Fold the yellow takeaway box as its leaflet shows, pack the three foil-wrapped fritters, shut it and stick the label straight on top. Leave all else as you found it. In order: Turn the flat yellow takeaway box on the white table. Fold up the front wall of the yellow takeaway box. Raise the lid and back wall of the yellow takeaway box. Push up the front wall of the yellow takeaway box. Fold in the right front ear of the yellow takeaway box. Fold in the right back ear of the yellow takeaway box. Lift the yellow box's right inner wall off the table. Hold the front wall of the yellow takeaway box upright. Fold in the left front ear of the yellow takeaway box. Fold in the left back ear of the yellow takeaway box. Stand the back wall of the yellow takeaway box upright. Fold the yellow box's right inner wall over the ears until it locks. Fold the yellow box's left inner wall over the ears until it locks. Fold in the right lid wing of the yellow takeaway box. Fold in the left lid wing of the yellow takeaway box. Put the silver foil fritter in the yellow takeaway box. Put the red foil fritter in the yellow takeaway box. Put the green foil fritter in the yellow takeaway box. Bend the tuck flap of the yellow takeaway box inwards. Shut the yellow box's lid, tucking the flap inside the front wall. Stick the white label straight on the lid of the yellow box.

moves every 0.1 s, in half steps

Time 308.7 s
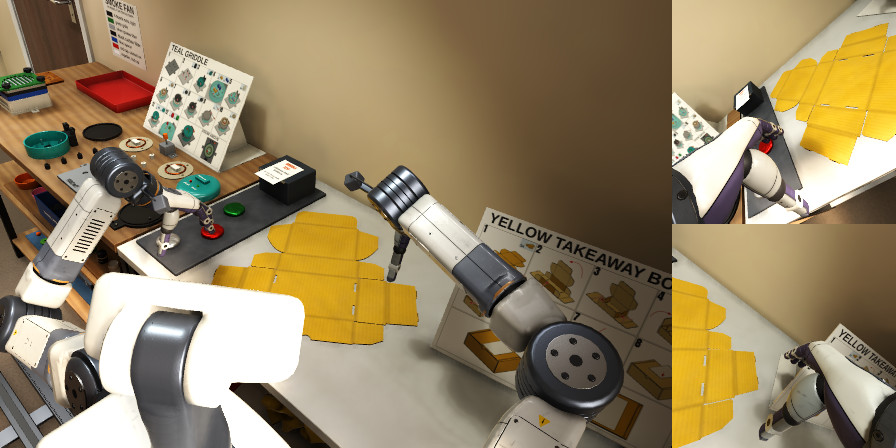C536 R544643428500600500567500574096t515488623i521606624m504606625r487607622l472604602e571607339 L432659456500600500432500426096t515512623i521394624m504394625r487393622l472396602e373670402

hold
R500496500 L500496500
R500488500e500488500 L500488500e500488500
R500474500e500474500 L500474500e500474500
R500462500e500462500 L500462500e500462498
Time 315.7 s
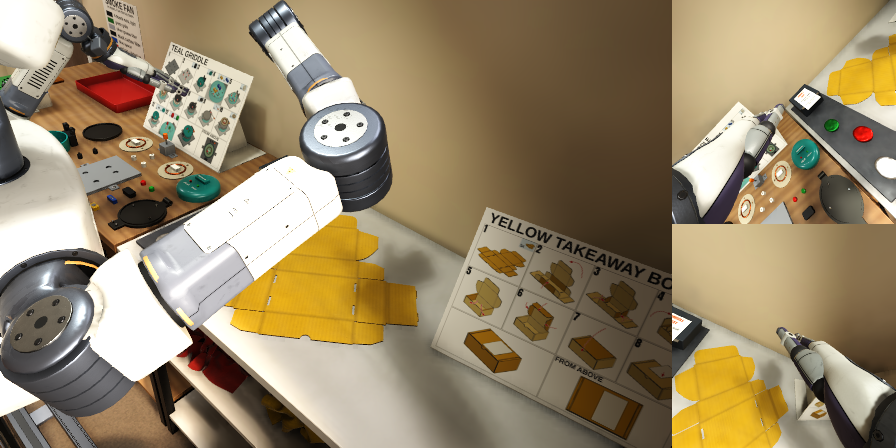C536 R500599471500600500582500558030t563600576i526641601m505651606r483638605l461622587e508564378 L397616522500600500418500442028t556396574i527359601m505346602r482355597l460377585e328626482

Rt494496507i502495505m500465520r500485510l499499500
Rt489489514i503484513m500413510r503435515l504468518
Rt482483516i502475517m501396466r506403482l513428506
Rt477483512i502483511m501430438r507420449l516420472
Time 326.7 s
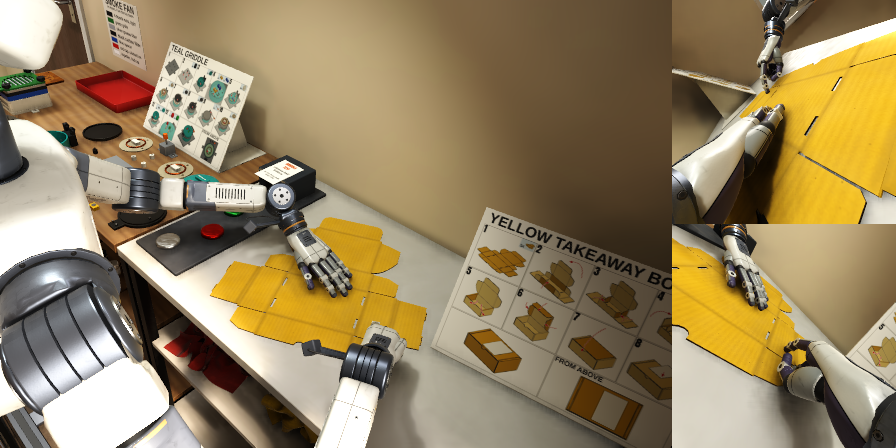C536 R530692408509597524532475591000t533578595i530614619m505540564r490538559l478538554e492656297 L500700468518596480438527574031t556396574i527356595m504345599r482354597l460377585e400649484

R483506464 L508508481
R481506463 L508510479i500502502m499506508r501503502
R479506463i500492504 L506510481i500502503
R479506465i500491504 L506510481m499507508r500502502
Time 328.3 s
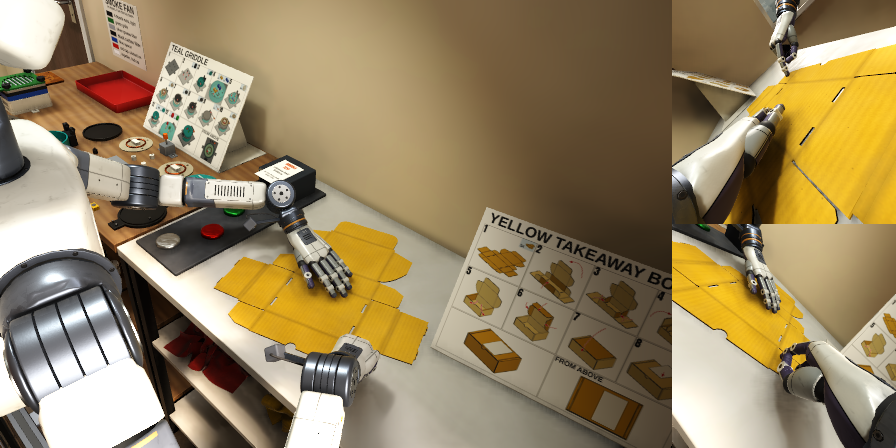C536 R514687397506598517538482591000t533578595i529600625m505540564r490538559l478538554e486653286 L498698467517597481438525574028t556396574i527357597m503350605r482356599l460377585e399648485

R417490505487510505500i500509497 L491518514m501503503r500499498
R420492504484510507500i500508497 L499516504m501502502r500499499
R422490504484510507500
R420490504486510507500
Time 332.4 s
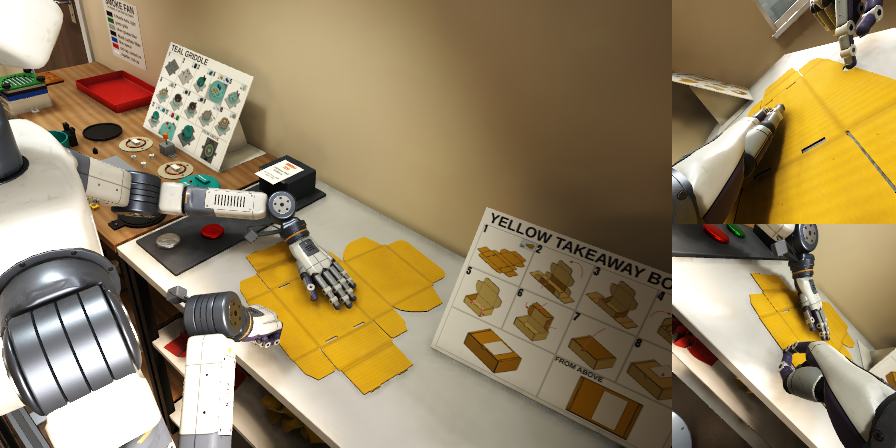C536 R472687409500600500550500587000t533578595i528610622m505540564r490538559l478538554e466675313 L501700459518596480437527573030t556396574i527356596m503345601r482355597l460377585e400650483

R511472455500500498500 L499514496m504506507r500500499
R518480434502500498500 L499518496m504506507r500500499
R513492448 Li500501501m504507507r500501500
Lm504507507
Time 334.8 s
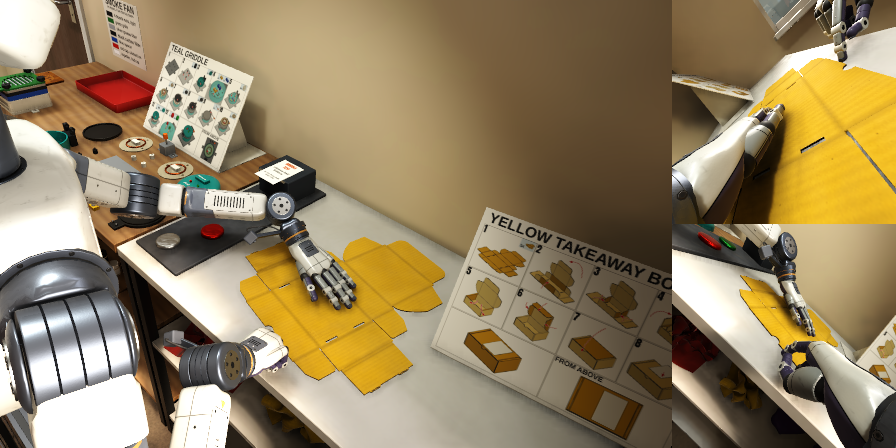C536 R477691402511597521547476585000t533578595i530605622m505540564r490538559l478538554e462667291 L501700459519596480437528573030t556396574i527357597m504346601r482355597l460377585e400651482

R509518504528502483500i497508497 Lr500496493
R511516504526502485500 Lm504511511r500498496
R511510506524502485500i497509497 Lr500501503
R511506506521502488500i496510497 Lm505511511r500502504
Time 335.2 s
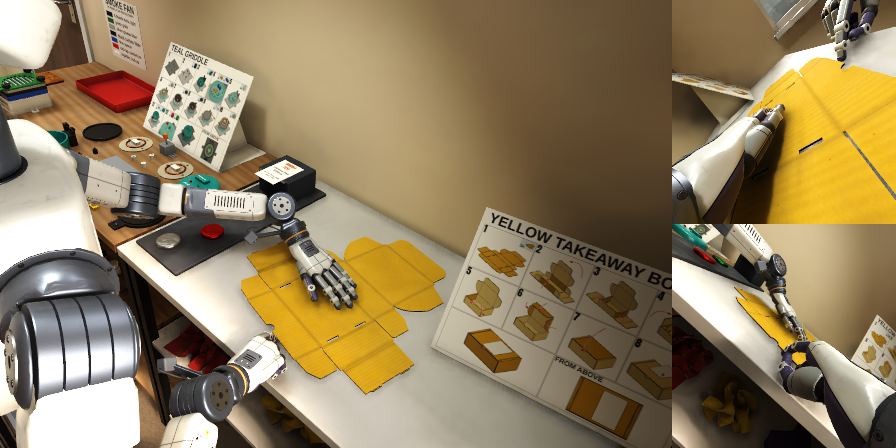C536 R478694403521590538543456579000t533578595i529605623m505540564r490538559l478538554e454664283 L502700459519596479437528573030t556396574i526357597m503346601r482352594l460377585e400651482

R509504506514502491500e475500493 Lr500504505
R509500506507502495500i497512496e490502500 Li501501502m506512511r500501501
Ri497514495 Lr500500499
Ri497514494 Lm507512511
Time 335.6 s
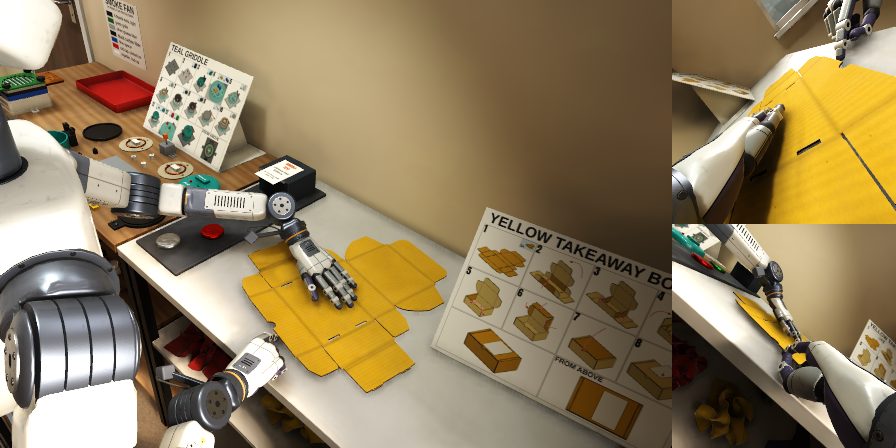C536 R479694403523587543542451577000t533578595i529607623m505540564r490538559l478538554e450664282 L502700459519596480437528572030t556396574i526356597m502346601r482355598l460377585e400651482

Ri497514494 Li502501502
Ri497514494 Lm508512512r501499498
R507500504
Ri497513494
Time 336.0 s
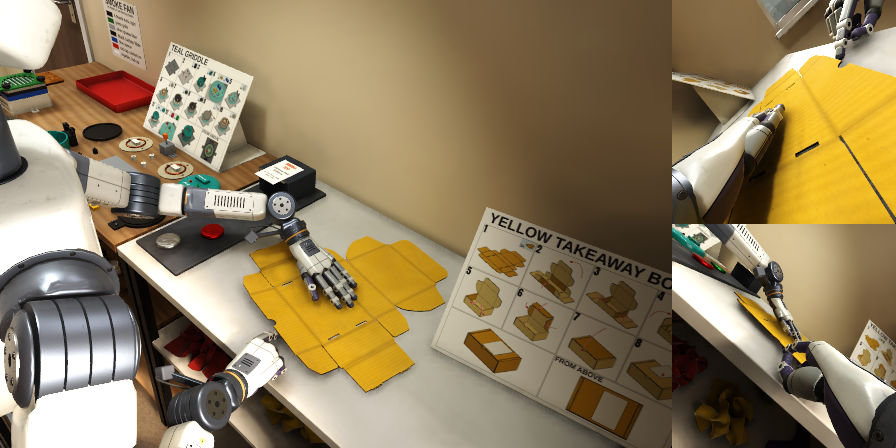C536 R479694403524587543541451577000t533578595i529611621m505540564r490538559l478538554e450664281 L502700459519596480437528572029t556396574i526357598m503347602r482356599l460377585e400651482

Li502502501m509512512r501499497
R509500504 Li502501500r501499497
R515498507504504499500i496511495 Li502501501r501499496
R524496513509504496500 Li502500499m509512511r501498495
R531484517509498496500i496510495 Li503500499m509511510r500497494
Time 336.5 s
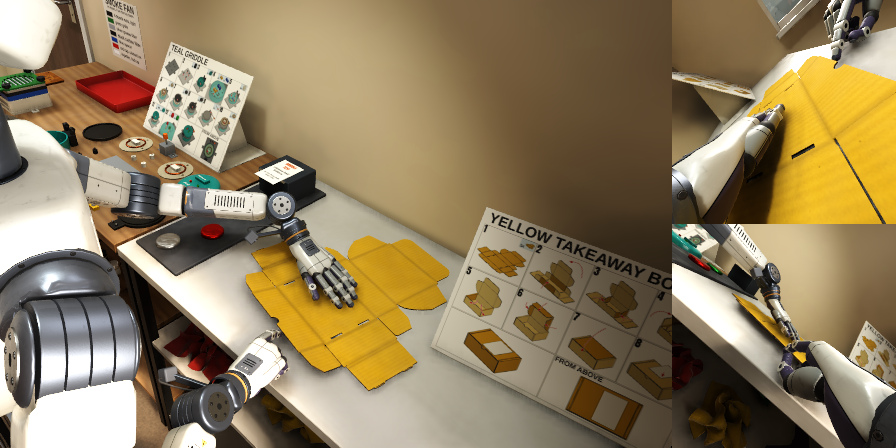C536 R481693405525585546540448575000t533578595i529612621m505540564r490538559l478538554e449664282 L502700459519596479436528572029t556396574i526357598m503347602r483355595l460377585e400651482

R537472520507492497500 Li503500498r499500500
R543466521504490499500 Li503500498m509512511r499502504
R546470524502492500500i496510496 Li504499497r500502504
R545472528497496504500i496508496 Li503499496m509512511
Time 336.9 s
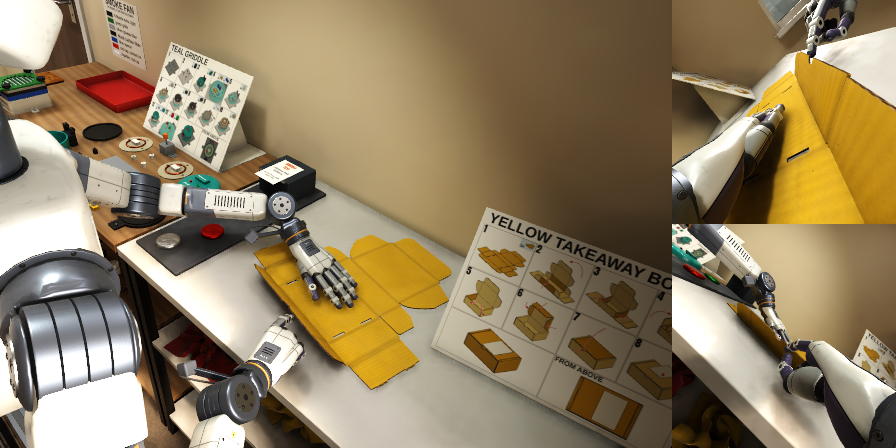C536 R488687409523584550534445577000t533578595i528617618m505540564r490538559l478538554e462662283 L502700459519596479436528572030t556396574i527357597m504347602r482355597l460377585e400651482

R541474529491500506500i497504498 Li503498495
R543478529484502507500i498505498 Li502498494
R545486530480502510500i498501500 Li499499499
R547496530475502511500
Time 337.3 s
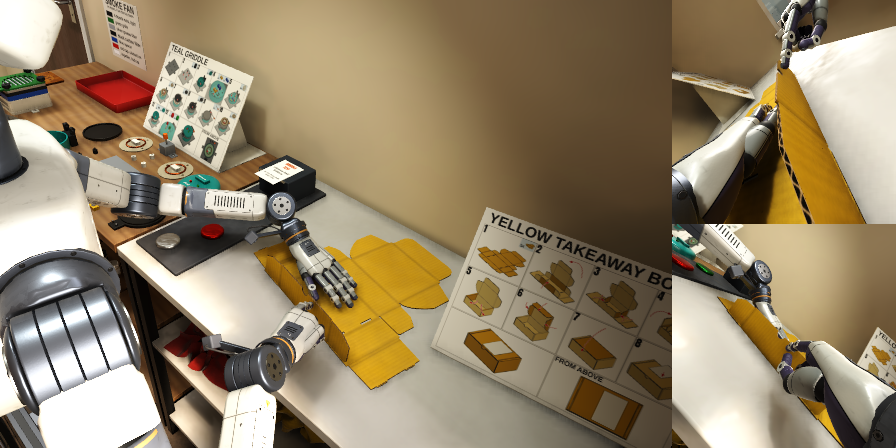C536 R496684414518590540537456582000t533578595i527618618m505540564r490538559l478538554e478661291 L502700459519596480436528572031t556396574i529354593m504346601r482355597l460377585e400651482

R543504529473502513500i499497501 Li498500502
R528508520480500510500 Li498502504
Ri500494502 Li499502503m509513513r500501501
Ri500497501
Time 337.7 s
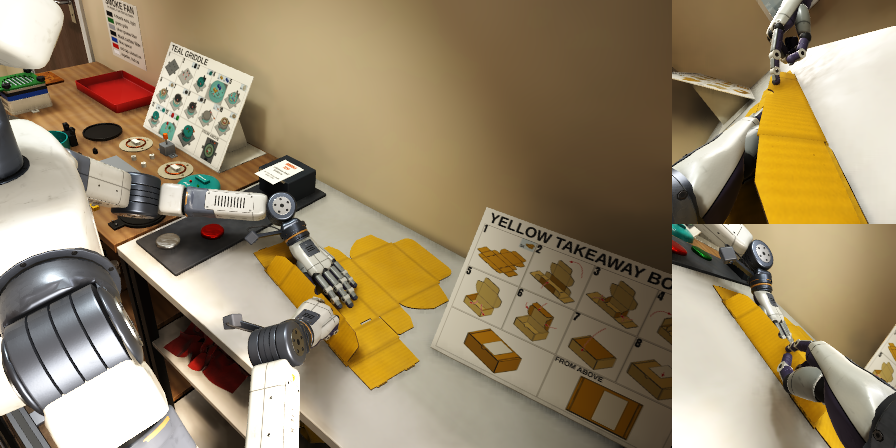C536 R500685417513594531539467586000t533578595i527616618m505540564r490538559l478538554e487660299 L502700459519596480437528572030t556396574i527356596m504346601r483355597l460377585e400651482

Ri501497501 Lm509514513
Ri501497502 Lm509513512
R502502500i502496502
R489492492i502495502e503496495 Li500501501m508514513
R475482483i501493503e499494485
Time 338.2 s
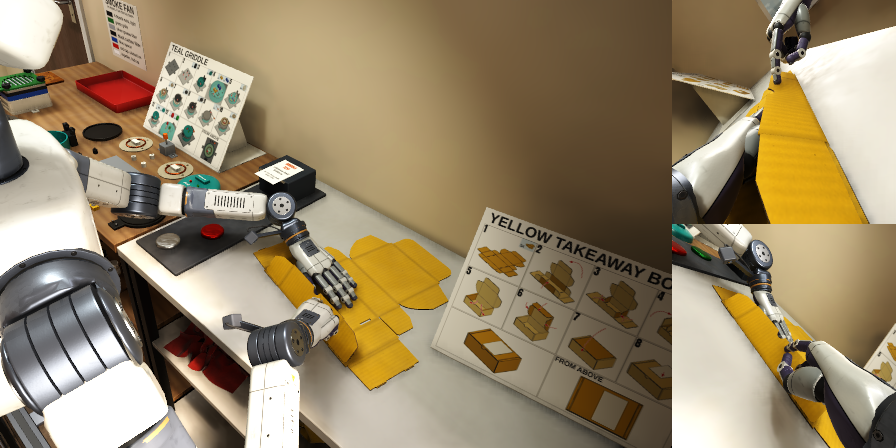C536 R500684416513594531539467586000t533578595i529614619m505540564r490538559l478538554e487660298 L502700459519596479437528572030t556396574i527356596m505346601r483355597l460377585e400651482

R470472477498502500500i500493503e497496487
R472468480496504501500i499494503
R477462485491504504500 Lr499501501
R480458490484506507500i499499500
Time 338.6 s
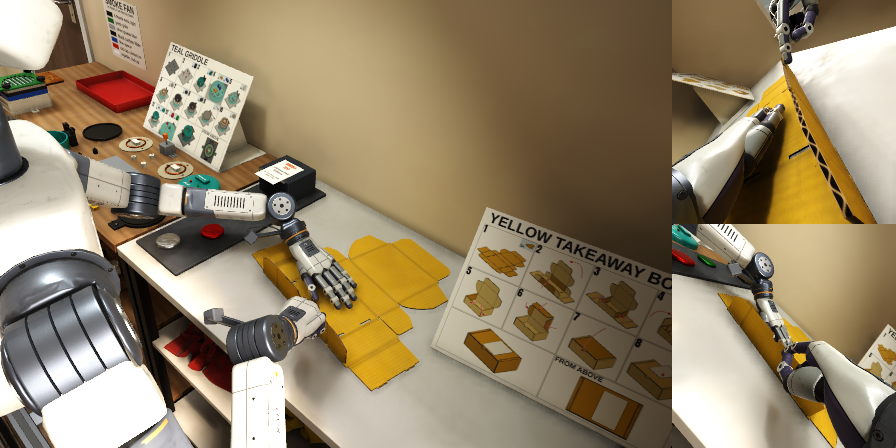C536 R493678412513595528541469586000t533578595i529606623m505540564r490538559l478538554e487660297 L502700459519596479437528572030t556396574i527356596m505346601r483355597l460377585e400651482

R489470496487504505500i499498500
R494488499i500503499 Li499501502
R500500500498500502500i500504498 Lm506515513
Ri500505498
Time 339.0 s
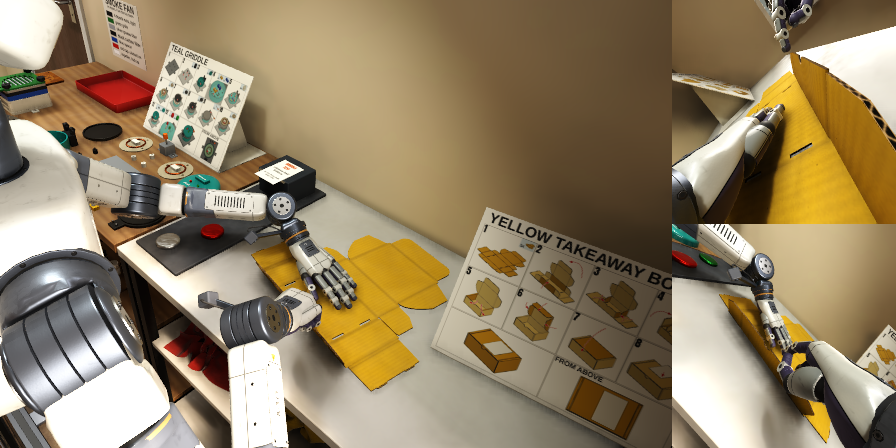C536 R491674411511597522543476587000t533578595i529607622m505540564r490538559l478538554e489660301 L502700459519596479437528573030t556396574i527356597m506346602r482355597l460377585e400651482

Li499500500
Li499500500
Lm505515514
R502502500 Li499500500
hold
Lm504515514
R502500500
Lr500500501
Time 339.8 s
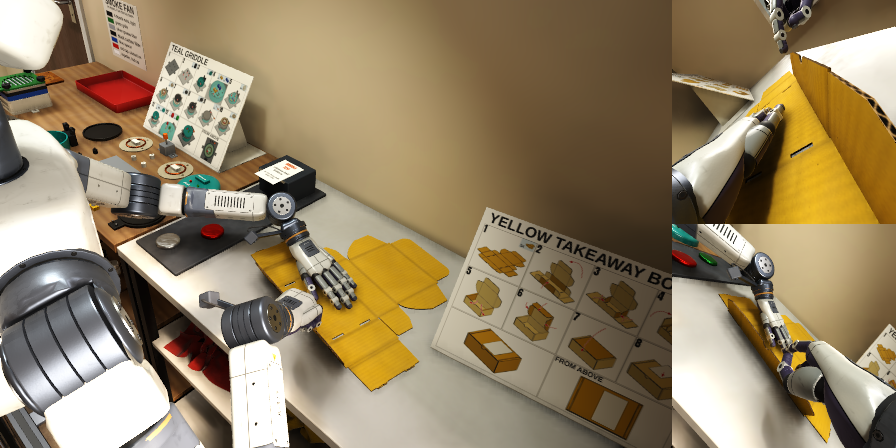C536 R492674411511597522543476587000t533578595i529610621m505540564r490538559l478538554e489660301 L502700459519596479437528573030t556396574i526356596m505346601r482355597l460377585e400651482

Li501500500
L493516496
L486514491m504515515r500503503
L480514488i500501501r500504504
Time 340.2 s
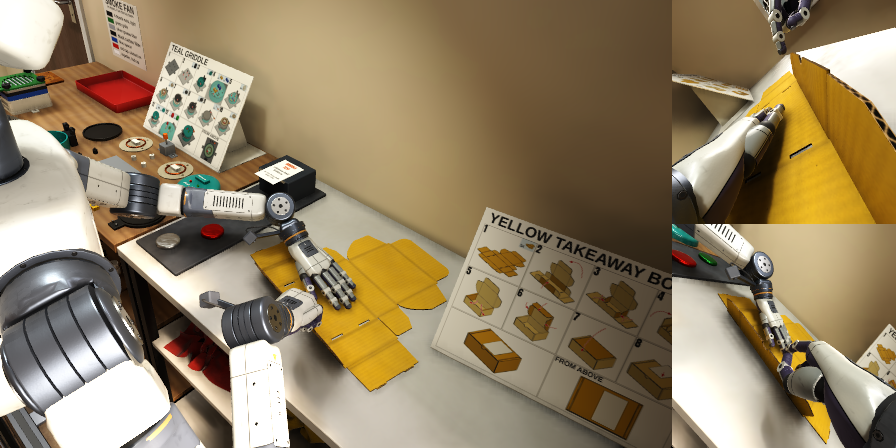C536 R492674411511597522543476587000t533578595i529610621m505540564r490538559l478538554e489660301 L501700458519596479437528573030t556396574i527356596m505346602r482355598l460377585e399651482

L479514485i500501500m504515515r501503503
L480514488i500501500m504514513r500499499e492492509
R502502500 Lr501499499e498492508
Lr501499499
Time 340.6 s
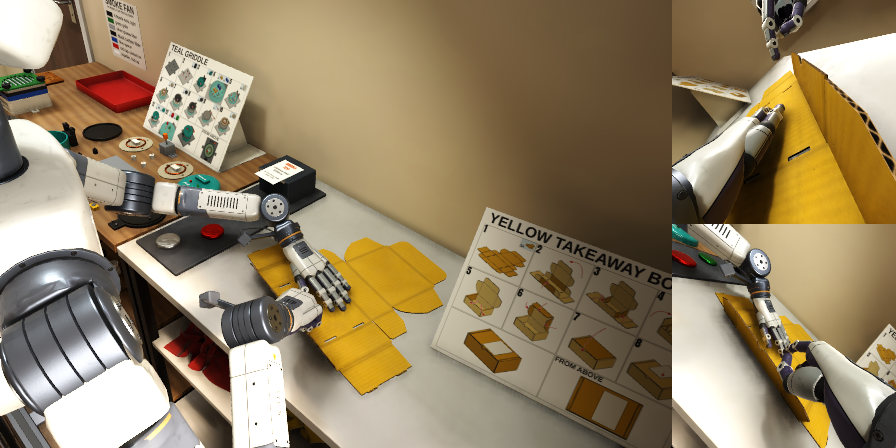C536 R492674411511597522543476587000t533578595i529610621m505540564r490538559l478538554e489660301 L498700457519596480437528573030t556396574i527357596m505346602r482355598l460377585e396651484

hold
Lm504514513
L496500499505502507500
L495474503505500507500
L495456525505492505500m503514512
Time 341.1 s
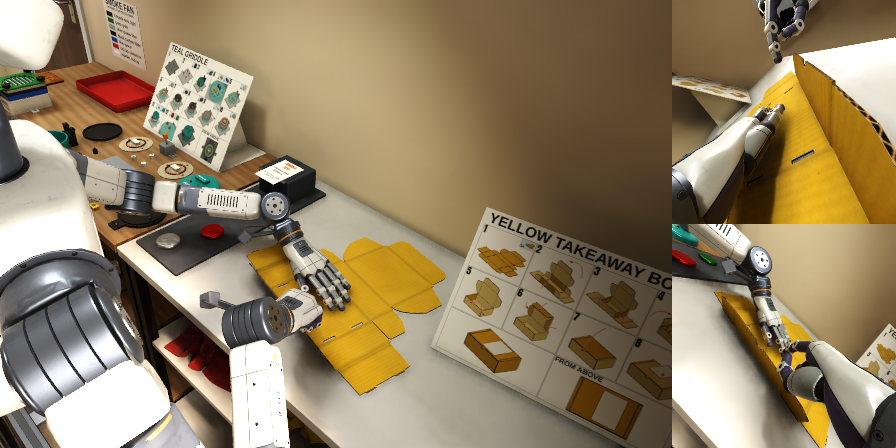C536 R492674411511597522543476587000t533578595i529610621m505540564r490538559l478538554e489660301 L498698457518596480437527573027t556396574i527357596m507352607r483355597l460377585e396650485

L491456563505478505500m501511509
L488462596502466502500m498499499
L486468607500460500500m497492493
L488472608500458500500m497490492
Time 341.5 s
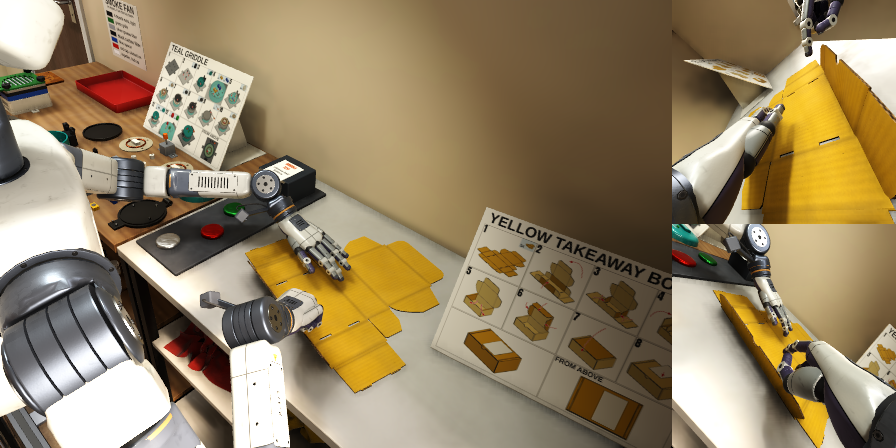C536 R492674411511597522543476587000t533578595i529610621m505540564r490538559l478538554e489660301 L496690473520597485423525558024t556396574i527357596m506357612r483355597l460377585e389645490

L491478602500458500500m498490491
R502510500 L496486597500458500500m499493493
R503530505498498502500 L499496592500460498500e479484512
R499542504498496502500 L505506585500460498500
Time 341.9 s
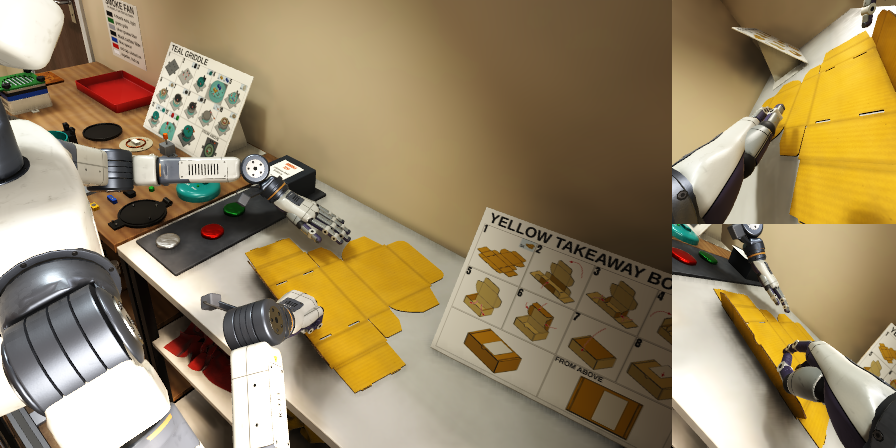C536 R492676411510597521543477587000t533578595i529610621m505540564r490538559l478538554e489660301 L495686494523597491409525533029t556396574i527357596m505347603r483355597l460377585e383642493

R489536496500498500500 L512514580501460496500
R479526485502500498500 L516524571501462496500
R473520480 L517536557501468496500
R473518480 L517550538501476496500
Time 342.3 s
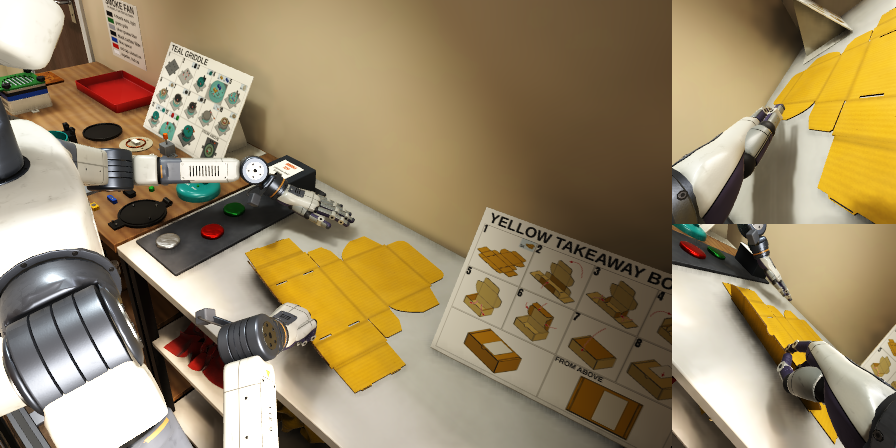C536 R489682409511597522542476588000t533578595i529610621m505540564r490538559l478538554e485661297 L498691509527596497404527508029t556396574i527357596m504347602r483355597l460377585e384642492

R475520483 L518564520501486496500
R479524485 L515556505
R482530488 L510532500
R488534491502500500500i501498501 L512508492500502498500
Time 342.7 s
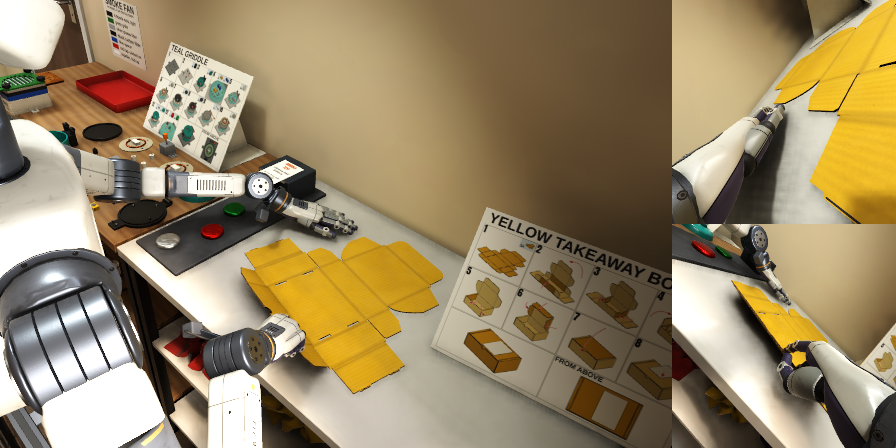C536 R484687406511597522542475587000t533578595i528612620m505540564r490538559l478538554e480661293 L501701511529596499404529502030t556396574i527357596m504346601r483355597l460377585e388647489

R491538494 L525502477500508500500
R495534497500500498500i501497502 L540500465500514500500m500501501
L547498463502520500500
R500508500i500497501 L548496465500524502500m500501501
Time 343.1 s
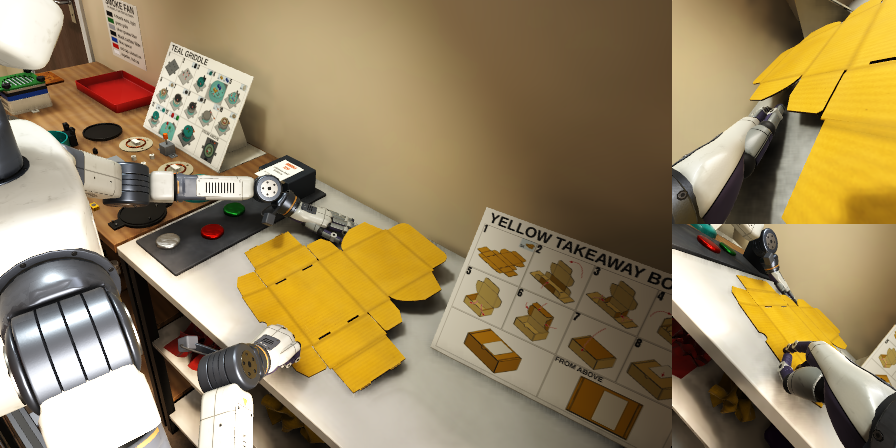C536 R483692405512596524542473587000t533578595i529612621m505540564r490538559l478538554e477662290 L507701505530595497405530511030t556396574i527357596m504346601r483355597l460377585e395648487

L550494465500528502500m500501501
R504496503i500495502 L543492472500524500500
R509476506i500495502 L524496485500514500500
R514456513i500495502
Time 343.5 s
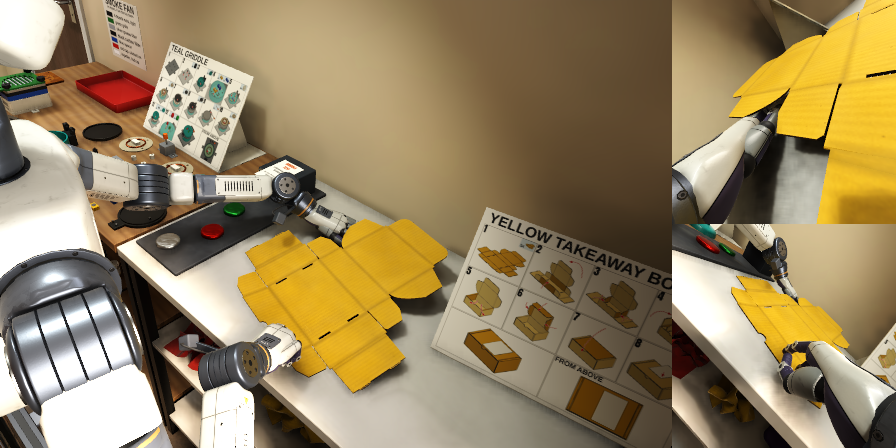C536 R484690406512596524542474587000t533578595i529609622m505540564r490538559l478538554e478662291 L515700500528596492408529525029t556396574i527357596m504347602r483355597l460377585e405647484

R512442521502504500500e524506534
R509444537504512499500i500501499e507526557 Li500499500
R504458560505524497500i500503499e481550592
R499476582503532496500 Li500501501
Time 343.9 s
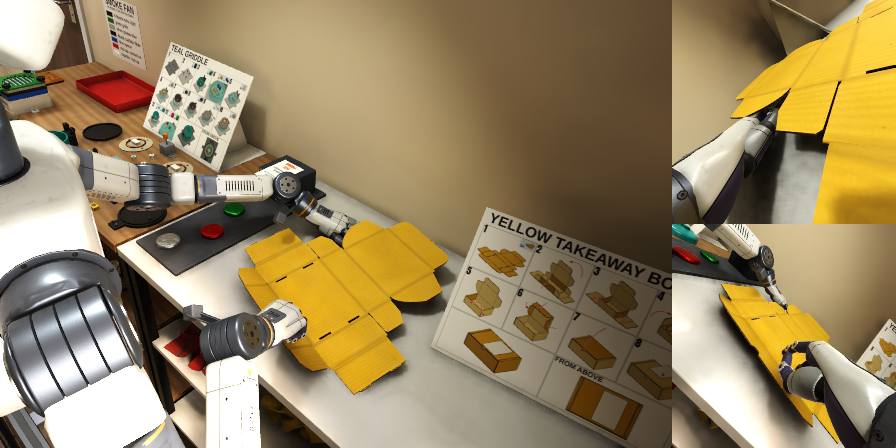C536 R486680413514596525549472583000t533578595i529608622m505540564r490538559l478538554e479667302 L515700500528596492408529526030t556396574i527356596m504347602r483355597l460377585e406647484

R494494597500536498500 Li500500501
R491506600500536500500
R491516600500536500500
R493528582500530498500 L500498500
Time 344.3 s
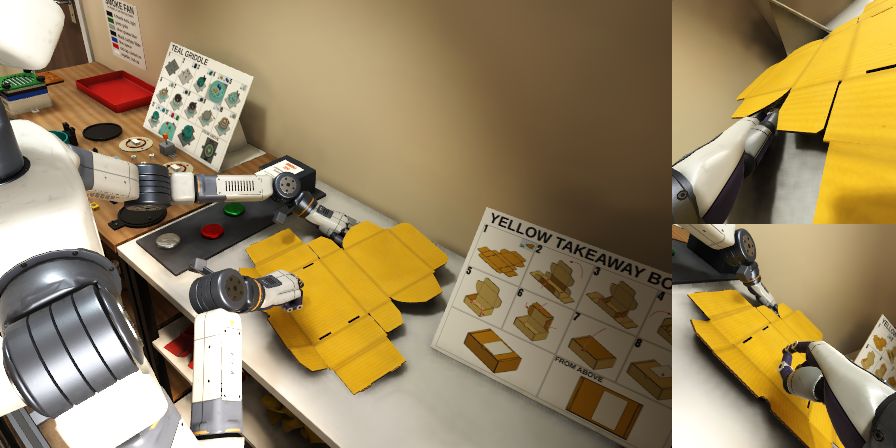C536 R485680433520596520568471568000t533578595i529610622m505540564r490538559l478538554e467676331 L515700500528596492408529526029t556396574i527356597m504347602r483355597l460377585e405646484

R496548546500518498500e473506541 Li500499499
R499556516
R500548500
R500536498 Li500501501
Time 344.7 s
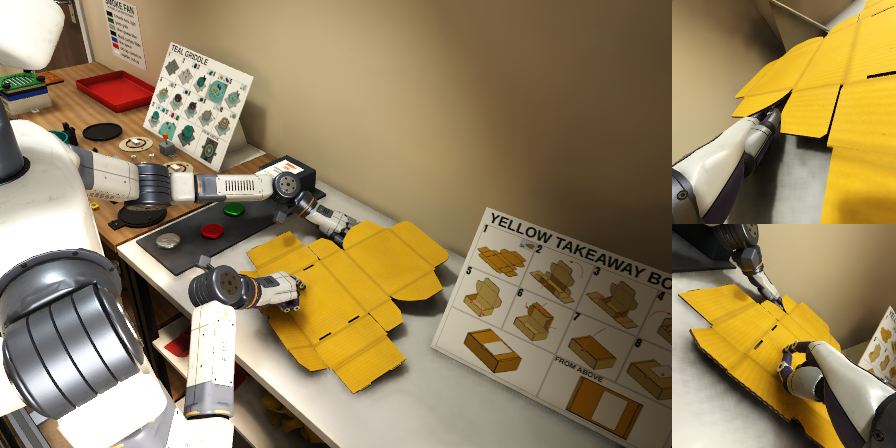C536 R484690439523596519573471562000t533578595i529611621m505540564r490538559l478538554e463677335 L515699500528596492408529526030t556396574i527355596m504347602r483355597l460377585e405646484

R500532498
R500530498i500498500 Li500501501
R500522498i500497501 Li500500499
Rt499499499i500495502 L502500500
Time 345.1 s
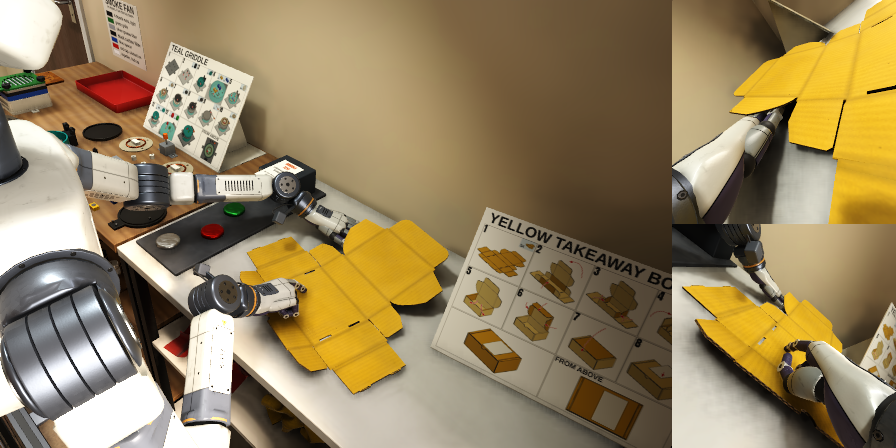C536 R484693439524595521572469561000t533579595i529615619m505540564r490538559l478538554e462677333 L515700500528596492408529526029t556396574i527357598m504347602r483355597l460377585e406646484

Ri500493503 Li500500499
Ri500494502
Ri500493503 Li500501500
L506496501498502498500i500501501
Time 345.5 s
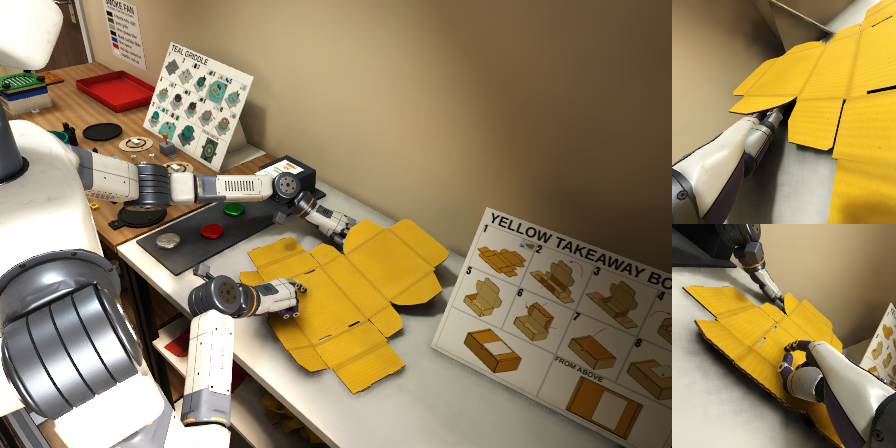C536 R484693439524595521572468561000t532578593i529615619m505540564r490538559l478538554e462677333 L515700500528596492408529526029t556396574i527358597m504347602r483355597l460377585e405647484

Ri500490504 L523488497496512489500
Rt500499501i501491503 L537476489493524482500
Ri501490504 L528462475494530480500
Ri501488505 L509452465495532485500
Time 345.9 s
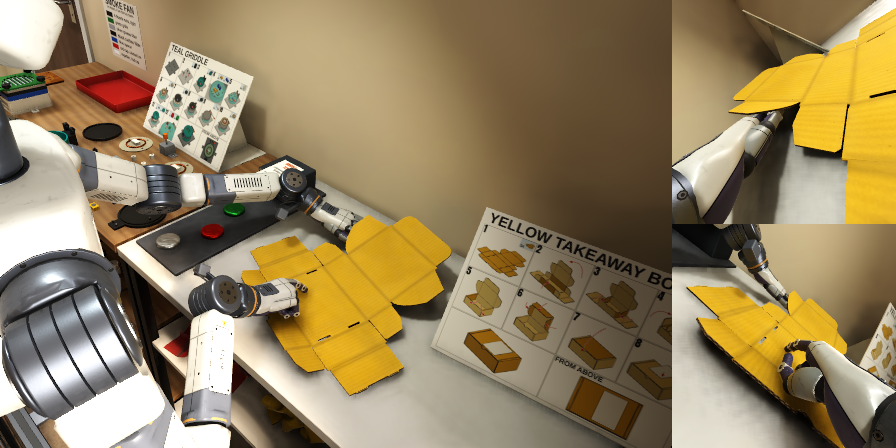C536 R485693439524595521573468561000t532578594i528615619m505540564r490538559l478538554e462677333 L520695497536592485415539536028t554396575i527359598m504347602r483355597l460377585e412646481

Rt501500502i501487505 L489452463496534491500i500498498
Ri501488505 L483454464497536495500
Ri502487505 L478460467498536498500t504500498
Ri502486505 L472464466498538500500e505478513
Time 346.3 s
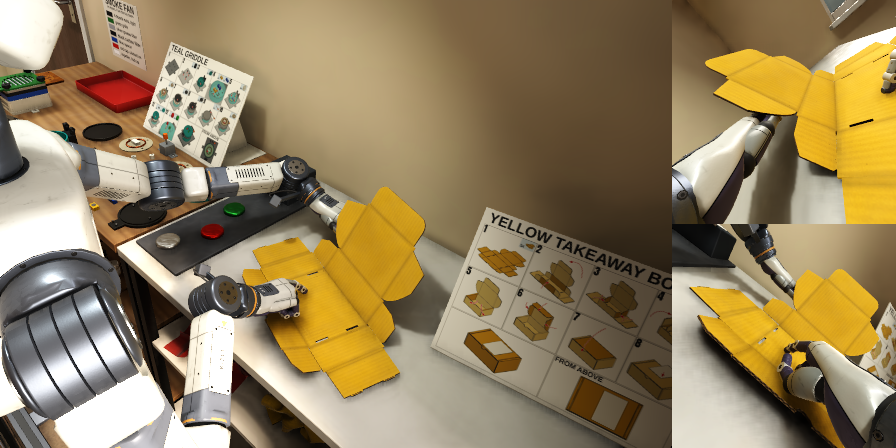C536 R485693439524595521573468561000t533578595i528613620m505540564r490538559l478538554e462677333 L517686489535590474429544555029t553396575i527357597m504347602r483355597l460377585e414643483

L465474464500540502500t504501498
L459482463500538502500
Rt500500499 L455502462500532500500t505501499
Rt499500499i501487504 L454518464500524500500
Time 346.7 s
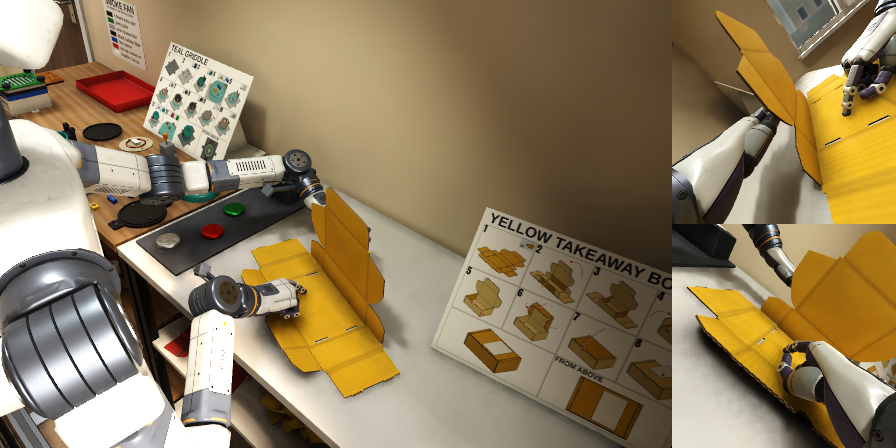C536 R485693439524595521573468561000t533578595i529612621m505540564r490538559l478538554e462677333 L509682481527590466445544571029t554395574i527357597m504347602r483355597l460377585e413641484

L456532466500518502500
L461542471500512502500
Ri501487504 L470556479500506500500t503502501
Rt500499500i501486504 L480558488
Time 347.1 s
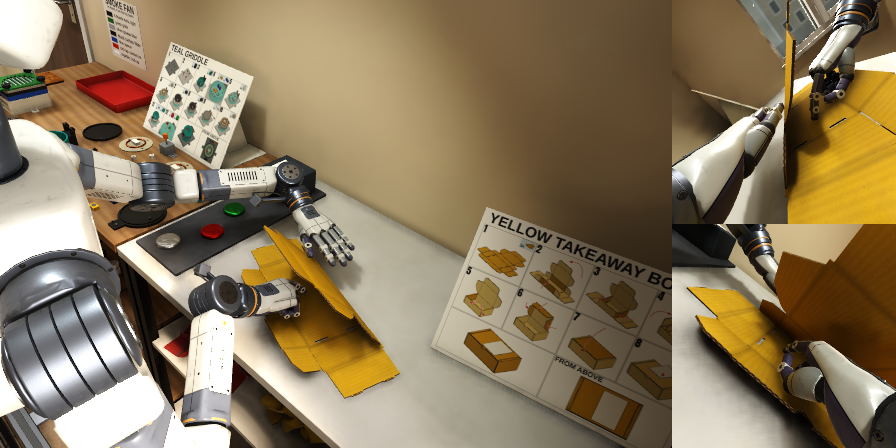C536 R485693439524595521573468561000t532578594i529611621m505540564r490538559l478538554e462677333 L501689475523590463451544576028t556395573i527357597m504347602r483355597l460377585e407646483

L491538494t502502502
hold
Ri501486504 Lt502502503
Lt503503504
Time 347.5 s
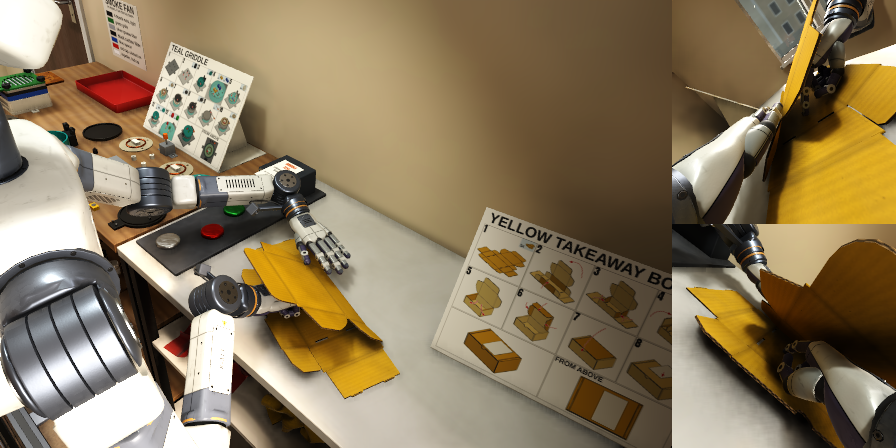C536 R485693439524595521573468561000t532578594i529611621m505540564r490538559l478538554e462677333 L500693474523590462452545575027t555394571i527357597m504347602r483355597l460377585e407648482

hold
Ri501485503 L504502503t504504504
Rt501500501 L512474511t505504505
L525444519502496498500t504504505e510474519
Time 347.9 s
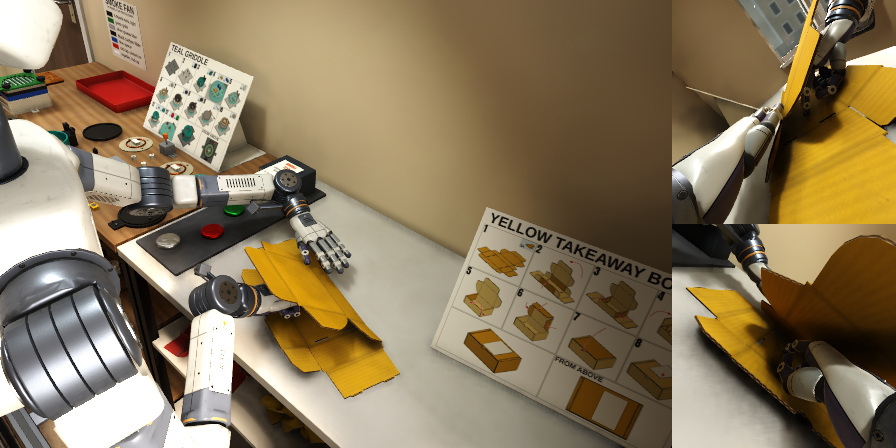C536 R485693439524595521573468561000t532578594i529610621m505540564r490538559l478538554e462677333 L500692474523590462452544575029t556396574i527357597m504347602r483355597l460377585e408647482

Ri500485504 L542436535502484498500t503504504m500499500e512470521
Ri500486504 L552452546502470500500
L553480550504464503500
R496508497 L547500551505462503500t502501501m500500499
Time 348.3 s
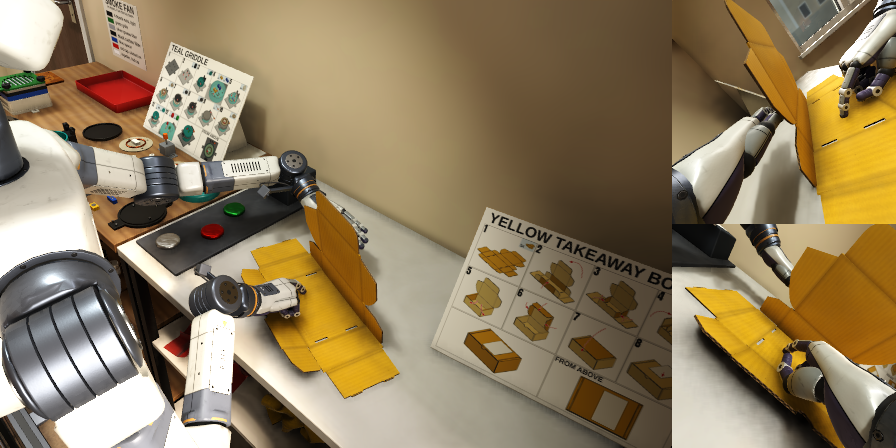C536 R485693439524595521573468561000t533578595i530610621m505540564r490538559l478538554e462678333 L510682483528590468439543567033t558399578i527357597m504346602r483355597l460377585e410642485

R496484497i499486505 L527512555507464506500t500499499m500499498
R496458491495496503500t499500500i499486505 L503510562507466508500t498497497m500500499
R491446465495488503500e523494480 L473504570507472508500t496497497
R487448436498480502500i500504499e533490441 L448498573507476508500t497498498m500501501
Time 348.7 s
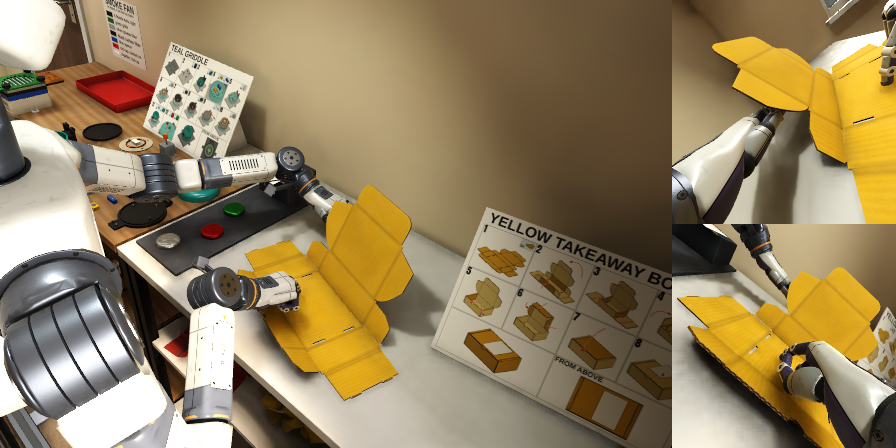C536 R484686436522595520571470564000t533578595i529596626m505540564r490538559l478538554e464677333 L512684496530593479423537552031t557397575i527357597m504346601r483355597l460377585e407642487

R484460411498474500500i500512497e538484406 L435496574507478508500
R480472400500470500500i500512496 L432496570505478507500
R476482399500472500500i500508497 L429492555505484507500
R471492404502476500500 L423488535505492507500
